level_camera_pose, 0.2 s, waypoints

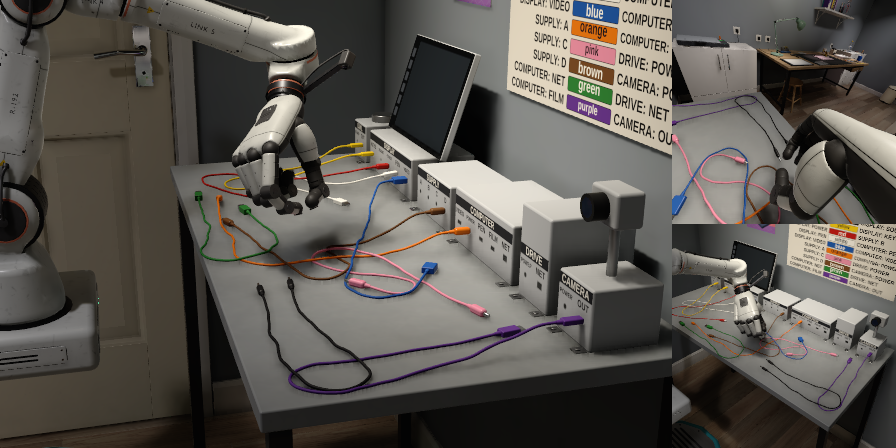R -51 436 1400, 34 91 -25, -58 -1 -81, 7, tips 24 46 155, 25 87 157, 9 62 105, -14 57 94, -30 56 84. Base. Camera 1327, 0 31 95, 100 1 0
R487609600534591475442499419007t500500500i500500500m500500500r500500500l500500500 B500500500

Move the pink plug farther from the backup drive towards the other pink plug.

R487609600534591475442499418006t500501499r500500499 B536435501
